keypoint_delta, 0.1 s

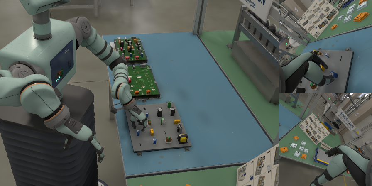R -123 618 561, 0 100 0, 96 0 -27, 81, tips 13 -10 103, 18 89 104, 3 90 105. L 37 995 1055, 0 100 0, -94 0 35, 14, tips 13 -21 104, 13 -59 105, 5 -36 62. Base. Camera 1040, 2 60 80, 100 -4 0

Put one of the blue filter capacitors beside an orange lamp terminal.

R500500500 L500504502496501501505501498t500500500m500500500 B500500500
